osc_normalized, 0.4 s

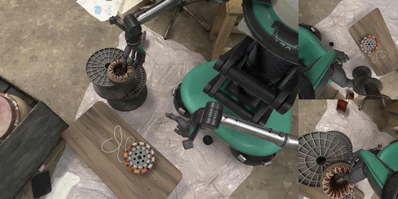R 289 -465 366, 65 7 -76, -75 -8 -65, 33, tips 17 25 124, 21 73 125, 3 73 125, -12 66 121, -28 69 109. L 380 -126 418, 7 -82 -57, 5 -57 82, 72, tips 15 -3 124, 21 -90 126, 3 -90 126, -13 -91 122, -28 -92 108. Camera 630 -3 1181, -31 -30 -90, -67 74 -2

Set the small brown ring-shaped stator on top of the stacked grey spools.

[0.000, -0.019, 0.000, 0.000, 0.000, 0.000, 0.61, 0.000, 0.000, 0.000, 0.000, 0.000, 0.000, 0.000, 0.000, 0.000, 0.000, 0.000, 0.000, 0.000, 0.000, 0.000, 0.009, 0.027, 0.012, 0.008, -0.001, 0.000, -0.50, 0.000, 0.000, 0.000, 0.000, 0.000, 0.000, 0.000, 0.000, 0.000, 0.000, 0.000, 0.000, 0.000, 0.000, 0.000]
